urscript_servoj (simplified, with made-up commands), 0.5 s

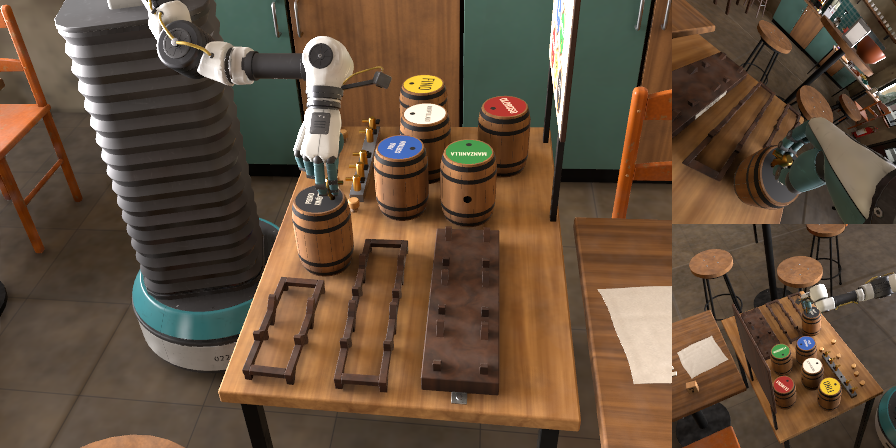R joints 24 45 60 4 -90 85, 370 -694 180, -2 2 -100, -29 -96 -1, 9, tips 15 34 124, 24 57 125, 6 59 126, -10 43 56, -22 42 51. Torso joints 427. Base. Camera 345 -1784 918, 2 80 -60, 99 -10 -10
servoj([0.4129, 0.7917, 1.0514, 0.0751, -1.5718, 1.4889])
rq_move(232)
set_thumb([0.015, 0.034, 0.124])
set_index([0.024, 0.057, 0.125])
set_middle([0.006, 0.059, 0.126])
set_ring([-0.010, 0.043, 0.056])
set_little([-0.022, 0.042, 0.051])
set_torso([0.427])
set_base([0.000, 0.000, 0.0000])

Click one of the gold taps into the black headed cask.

servoj([0.4143, 0.7878, 1.0451, 0.0712, -1.5663, 1.4899])
rq_move(255)
set_thumb([0.016, 0.044, 0.121])
set_index([0.022, 0.052, 0.123])
set_middle([0.006, 0.051, 0.123])
set_little([-0.021, 0.041, 0.051])
